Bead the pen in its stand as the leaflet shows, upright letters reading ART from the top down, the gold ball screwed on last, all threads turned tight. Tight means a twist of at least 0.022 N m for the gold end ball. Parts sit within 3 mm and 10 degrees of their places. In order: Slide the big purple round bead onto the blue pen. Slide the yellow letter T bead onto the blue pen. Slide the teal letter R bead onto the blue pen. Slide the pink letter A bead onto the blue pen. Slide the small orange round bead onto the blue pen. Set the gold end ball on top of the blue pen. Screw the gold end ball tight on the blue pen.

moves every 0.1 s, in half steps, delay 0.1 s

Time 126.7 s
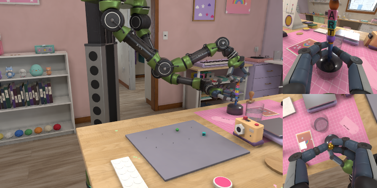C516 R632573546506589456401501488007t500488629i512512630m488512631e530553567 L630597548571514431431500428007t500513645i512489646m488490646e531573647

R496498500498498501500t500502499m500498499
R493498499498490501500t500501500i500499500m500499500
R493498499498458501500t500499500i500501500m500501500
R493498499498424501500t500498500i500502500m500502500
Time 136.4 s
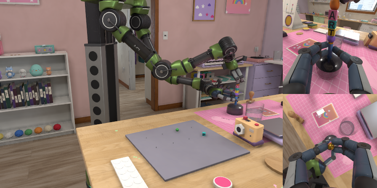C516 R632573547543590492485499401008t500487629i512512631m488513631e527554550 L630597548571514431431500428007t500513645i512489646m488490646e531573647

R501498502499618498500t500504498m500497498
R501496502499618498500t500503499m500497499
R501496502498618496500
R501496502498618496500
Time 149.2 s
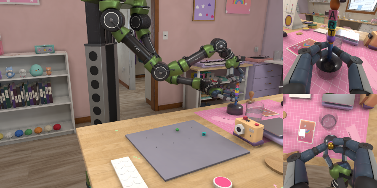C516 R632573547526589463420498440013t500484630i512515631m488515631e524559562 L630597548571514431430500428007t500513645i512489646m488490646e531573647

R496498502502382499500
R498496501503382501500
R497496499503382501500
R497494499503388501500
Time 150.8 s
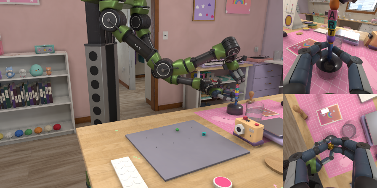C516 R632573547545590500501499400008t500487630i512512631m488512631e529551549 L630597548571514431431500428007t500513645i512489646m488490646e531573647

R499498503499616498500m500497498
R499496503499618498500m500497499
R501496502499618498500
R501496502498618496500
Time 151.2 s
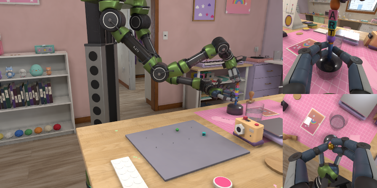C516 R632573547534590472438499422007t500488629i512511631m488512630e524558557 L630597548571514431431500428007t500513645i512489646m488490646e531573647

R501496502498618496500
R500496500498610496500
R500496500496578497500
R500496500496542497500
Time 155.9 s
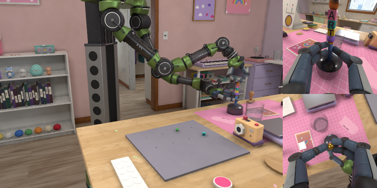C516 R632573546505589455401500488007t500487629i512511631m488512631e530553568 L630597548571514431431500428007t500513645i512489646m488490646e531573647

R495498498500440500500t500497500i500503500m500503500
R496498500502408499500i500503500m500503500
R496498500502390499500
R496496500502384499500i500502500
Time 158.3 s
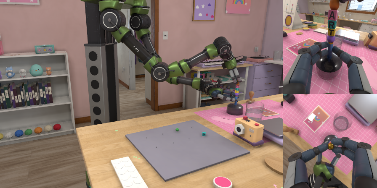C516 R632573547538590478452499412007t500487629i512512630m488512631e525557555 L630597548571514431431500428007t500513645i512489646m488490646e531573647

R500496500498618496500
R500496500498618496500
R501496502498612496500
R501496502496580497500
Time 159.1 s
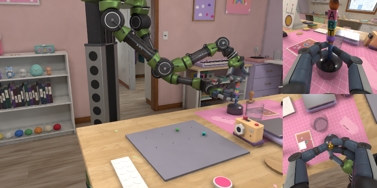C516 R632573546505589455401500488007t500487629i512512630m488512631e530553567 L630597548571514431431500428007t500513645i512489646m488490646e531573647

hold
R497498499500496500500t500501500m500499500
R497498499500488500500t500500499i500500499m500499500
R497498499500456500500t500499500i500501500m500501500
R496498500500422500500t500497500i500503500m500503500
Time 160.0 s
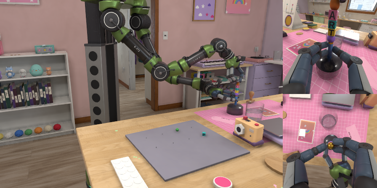C516 R632573547526589463420499440013t500484629i512515631m488514631e524559562 L630597548571514431430500428007t500513645i512489646m488490646e531573647

R498498501504382498500
R496496502504382498500
R496496500502380499500
R496496500502386499500
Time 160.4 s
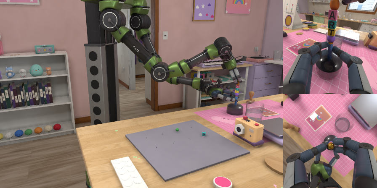C516 R632573547544589488476499403014t500484629i512515631m488516631e525557553 L630597548571514431431500428007t500513645i512489646m488490646e531573647

R496496500503418501500
hold
hold
Li500508496
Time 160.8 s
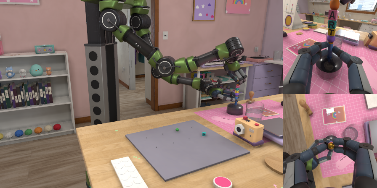C516 R632573548544589512527500404014t500484629i512515631m488516631e532548546 L630597548571514431431500428007t500513645i512489646m488490646e531573647

hold
hold
R499498503500502500500t500505500i500495500m500494499
R499498503500512500500
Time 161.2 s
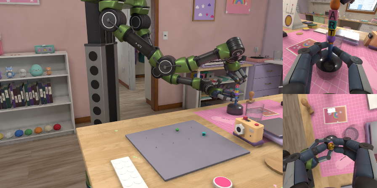C516 R632573548543589513529500404014t500484629i512515631m488516631e532547546 L630597548571514431431500428007t500513645i512489646m488490646e531573647

R499498503500544500500t500505500i500495500
R499498503500578500500t500501500i500499500m500499500
R499498503499602498500t500502498i500499499m500498499
R499498503499614498500t500503497i500498498m500497498
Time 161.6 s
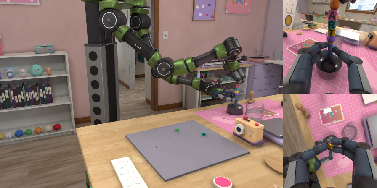C516 R632573548545589504508500400008t500487630i512511631m488512631e529551548 L630597548571514431431500428007t500513645i512489646m488490646e531573647

R499498503499616498500
R501498502501618497500t500504498
R501498502498618496500i500498499
R501496502498618496500
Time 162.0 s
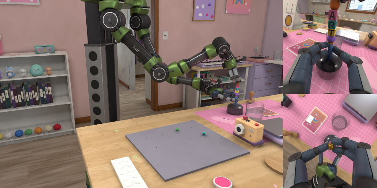C516 R632573547536590475445499417007t500488629i512511630m488512631e524559557 L630597548571514431431500428007t500513645i512489646m488490646e531573647

R501496502498618496500t500503499m500497499
R501496502498610496500
R501496502496580497500
hold
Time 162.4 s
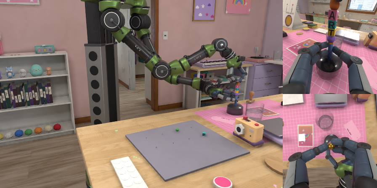C516 R632573546513590458405500470007t500488629i512511630m488512631e527556565 L630597548571514431431500428007t500513645i512489646m488490646e531573647

R497496499
Rt500502499i500498500
hold
hold
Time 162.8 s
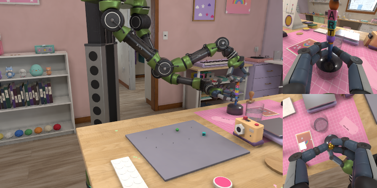C516 R632573546505589455401500488007t500488629i512511630m488512631e530553568 L630597548571514431431500428007t500513645i512489646m488490646e531573647

R497498499502498499500t500501499i500499499m500498499
R496498500502490499500t500501500i500500499m500499500
R496498500503458501500t500499500i500502500m500502500
R496498500501422502500t500497500i500503500m500503500
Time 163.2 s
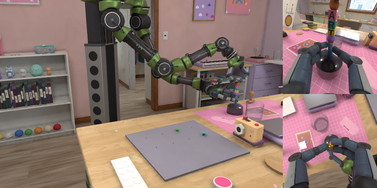C516 R632573546507589455401500485008t500487630i512512631m488513631e529554567 L630597548571514431430500428007t500513645i512489646m488490646e531573647

R496498500500396500500i500503500m500503500
R496498500500386500500
R496498502501382497500t500499500
R498498501502382499500t500499500i500501500
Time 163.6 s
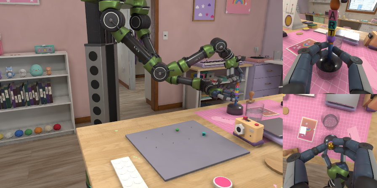C516 R632573547529589466425499433014t500484629i512515631m488515631e524559562 L630597548571514431430500428007t500513645i512489646m488490646e531573647

R496498502502382499500m500500499
R496498500502382499500
R496496500502380499500
R496496500503386501500
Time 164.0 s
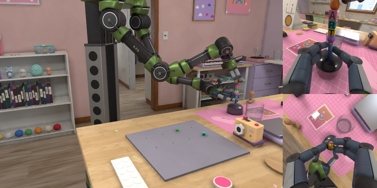C516 R632573547545589492484499401015t500484630i512515631m488515630e525557553 L630597548571514431431500428007t500513645i512489646m488490646e531573647

R496496502504418500500
R496496502
R496498502503484501500
hold
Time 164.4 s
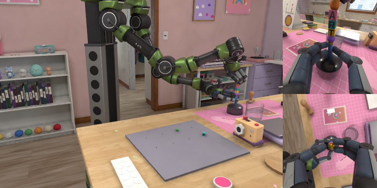C516 R632573548544589513528500404015t500483630i512515631m488515630e532548546 L630597548571514431431500428007t500513645i512489646m488490646e531573647

hold
hold
R498498501498504501500t500505500i500495500m500495500
R498498501498512501500
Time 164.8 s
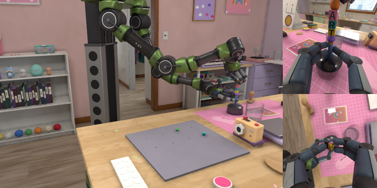C516 R632573548543589513529500404015t500484630i512515631m488515630e532547546 L630597548571514431431500428007t500513645i512489646m488490646e531573647

R499498503498544501500t500505500i500495500 Li500507498
R499498503498578501500t500500499i500495500m500501500
R499498503500602500500t500502499i500499499m500499499
R499498503499614498500t500504497i500498498m500497498
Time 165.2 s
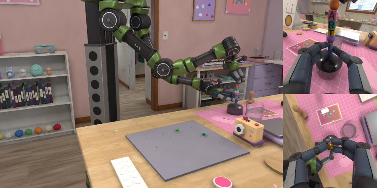C516 R632573548544590499500499400008t500487630i512511631m488513631e529551549 L630597548571514431431500428007t500513645i512489646m488490646e531573647

R501498502499616498500t500504498
R501498502499618498500m500496498
R501496502498618496500
R501496502498618496500
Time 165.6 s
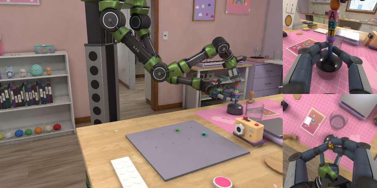C516 R632573547533590472438499422007t500488629i512511630m488513630e524558557 L630597548571514431430500428007t500513645i512489646m488490646e531573647

R500496500498618496500
R500496500498612496500
R500496500498580496500
hold
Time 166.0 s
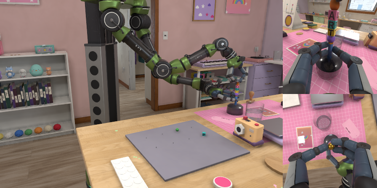C516 R632573546510590457403499477007t500488629i512511630m488513630e528555565 L630597548571514431430500428007t500513645i512489646m488489646e531573647

R498496501497516499500
Rt500502500i500499500m500497499
hold
hold
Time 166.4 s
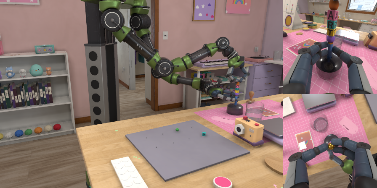C516 R632573546505589455401500488007t500488629i512511630m488513631e530553568 L630597548571514431430500428007t500513645i512489647m488489646e531573647

R496498500500498500500t500501499i500500499m500498499
R496498500500488500500t500500499m500500499
R496498500500456500500t500498500i500501500m500501500
R496498500500422500500t500497500i500503500m500503500 Li500508496m500512495
R496498500499398498500
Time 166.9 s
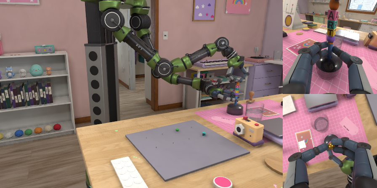C516 R632573546508589456402499480009t500487629i512511630m488514631e529554567 L630597548571514431430500428007t500513645i512489647m488489646e531573647

R496498500499386498500
R496498500501382497500
R496498502502382499500
R496498502502382499500i500501500
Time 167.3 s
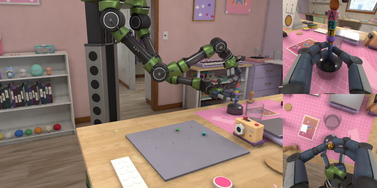C516 R632573547533589468432499427013t500484629i512514630m488516631e523559560 L630597548571514431430500428007t500513645i512489646m488489646e531573647

R498498501502382499500m500499500
R497496499503380501500t500499500i500501500
R496496500503386501500
R496494500503418501500
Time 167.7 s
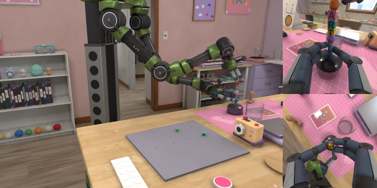C516 R632573547545589495493498400014t500484629i512515630m488516631e527555551 L630597548571514431431500428007t500513645i512489646m488489646e531573647

hold
hold
hold
hold
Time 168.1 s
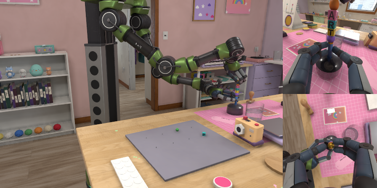C516 R632573548544589513528500404015t500483630i512515630m488515631e532548546 L630597548571514431431500428007t500513645i512489646m488489646e531573647

hold
R499500503501502502500t500505500i500495500m500495500
R499500503501510502500
R499500503500542500500t500505500i500495500m500495500
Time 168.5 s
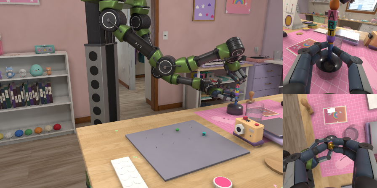C516 R632573548543589513528500404011t500485630i512513631m488513631e532547546 L630597548571514431431500428007t500513645i512489646m488489646e531573647

R499500503500578500500t500501500i500499500m500499500
R499500503500604500500t500502498i500499499m500498498
R499498503502614499500t500503497i500498498
R501498502501618497500m500497498
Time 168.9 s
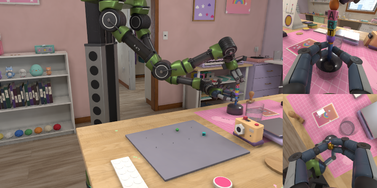C516 R632573547544590493485500401008t500487629i512511630m488512631e527554550 L630597548571514431430500428007t500513645i512489646m488489646e531573647

R501498502499618498500
R501498502498618496500t500502499i500499500
R501496502498618496500
R500496500498618496500
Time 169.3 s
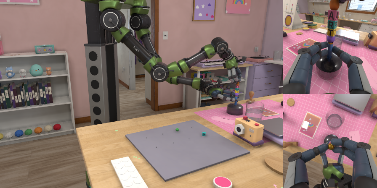C516 R632573547529590467426499433007t500488628i512510630m488512631e524559559 L630597548571514431430500428007t500513645i512489646m488489646e531573647

R500496500498612496500
R501496502498582496500
R499496503m500495498
hold
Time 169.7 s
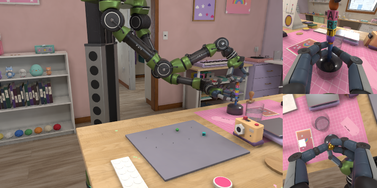C516 R632573546507590456401500484007t500488628i512510630m488513631e529554567 L630597548571514431430500428007t500513645i512488646m488489646e531573647

Lt500492498
hold
hold
Rt500501500m500498499 Lt500496498i500504498m500506497
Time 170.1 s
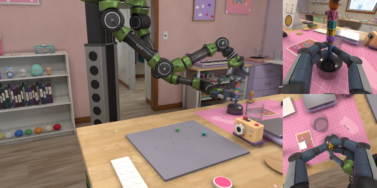C516 R632573546506589455401501488007t500487629i512510630m488512631e530553568 L630597548571514431430500428007t500513645i512488646m488489646e531573647

Rt500500499m500500501 Lt500500499i500501500m500500501
Rt500498500i500502500m500502500 Lt500501500i500499500m500498500
Rt500497500i500503500m500503500 L499498498502498499500t500503500i500497500m500497500
Rt500496500i500505500m500504499 Lt500504500i500496499m500497499
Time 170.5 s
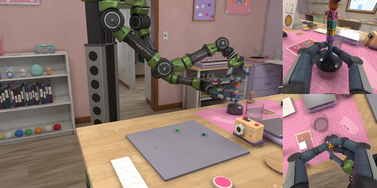C516 R632573546506589455401501488009t500486629i512511630m488514632e530553568 L630597548571514431430500428010t500514645i512487647m488487647e531573647

Rt500492500i500510500m500508499 Lt500509500i500492500m500491500
Rt500492500i500510500m500508499 Lt500511500i500489500m500488500
Lt500509501
Rt500497501m500503500 L496498502
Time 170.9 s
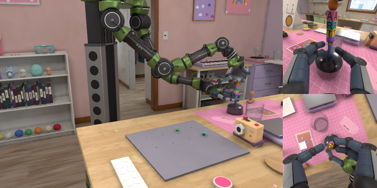C516 R632573546506589455401501488025t500478629i512520630m488521631e530553568 L630597548572514432431501428028t500524645i512478646m488478647e531573647

Ri500502501 Li500497500
R497488504 L490496507t500501500
R496472513 L479494520
R493444526 L461488538
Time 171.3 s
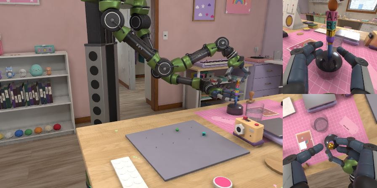C516 R632572547506589455401501488030t500476630i512523631m488523631e530553568 L629597548572514432431501428036t500527646i512474646m488474647e531573647

R492416538 L442480557
R492394545 L431470567
R492388545 L427462569
R492400538 L438462559
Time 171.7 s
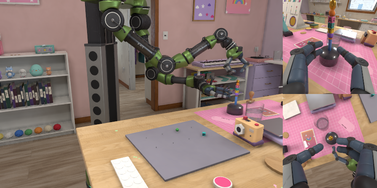C516 R631559553506589455401501488030t500476630i512523631m488523631e533550570 L620593558572515432431501428036t500527645i512474646m488474647e521578654

R494424528 L451468545
R498450517 L469478527
R497474508 L482488514
hold
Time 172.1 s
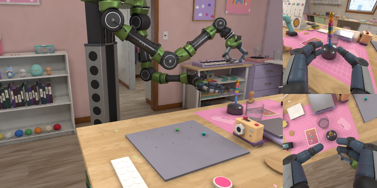C516 R630546557506589455401501488030t500476630i512523631m488523631e537544573 L612589565572515432431501428036t500527645i512474646m488474647e511581661

hold
hold
hold
R497498499
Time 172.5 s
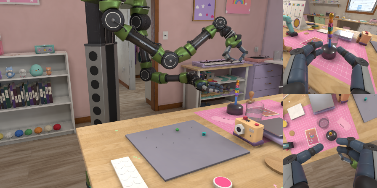C516 R630546558506589455401501488030t500476630i512523631m488523631e537543574 L612588565572514432431501428036t500527645i512474646m488474647e510582662

hold
hold
hold
hold
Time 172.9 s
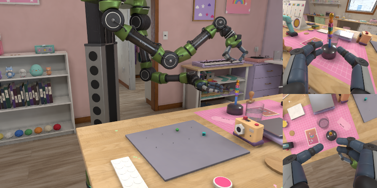C516 R630546558506589455401501488030t500476630i512523631m488523631e537543574 L612588565572514432431501428036t500527645i512474646m488474647e510582662

done
